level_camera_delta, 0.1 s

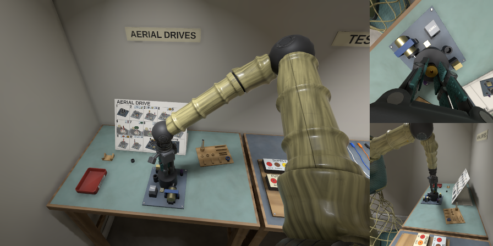R -83 701 517, 0 100 0, -51 0 86, 24. Base. Head -28 39. Camera 1634, 0 63 77, 100 0 0

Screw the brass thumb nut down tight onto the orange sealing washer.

R500499499500504500490 B500500500
